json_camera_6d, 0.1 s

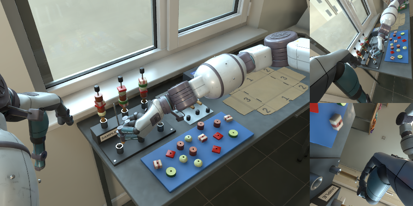R -129 87 930, -91 11 40, -26 62 -75, 0, tips 24 47 133, 28 64 135, 9 56 79. L -242 87 639, 3 78 62, -15 62 -77, 119, tips 22 14 152, 30 -130 154, 6 -130 154. Base. Camera 1576, -3 -78 -62
{"right": {"position": [-0.129, 0.087, 0.930], "rotation": [0.327, 0.781, 0.532, -0.256, 0.615, -0.746], "gripper": 0.000, "thumb": [0.024, 0.047, 0.133], "index": [0.028, 0.064, 0.135], "middle": [0.009, 0.056, 0.079]}, "left": {"position": [-0.242, 0.087, 0.639], "rotation": [0.988, 0.071, -0.140, -0.154, 0.618, -0.771], "gripper": 0.119, "thumb": [0.022, 0.014, 0.152], "index": [0.030, -0.130, 0.154], "middle": [0.006, -0.130, 0.154]}, "base": [0.000, 0.000, 0.000]}

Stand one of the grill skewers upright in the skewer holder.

{"right": {"position": [-0.140, 0.090, 0.926], "rotation": [0.279, 0.798, 0.534, -0.231, 0.596, -0.769], "gripper": 0.000, "thumb": [0.026, 0.054, 0.129], "index": [0.029, 0.056, 0.130], "middle": [0.009, 0.056, 0.079]}, "left": {"position": [-0.242, 0.087, 0.639], "rotation": [0.988, 0.070, -0.140, -0.154, 0.619, -0.770], "gripper": 0.119, "thumb": [0.022, 0.014, 0.152], "index": [0.030, -0.130, 0.154], "middle": [0.006, -0.130, 0.154]}, "base": [0.000, 0.000, 0.000]}
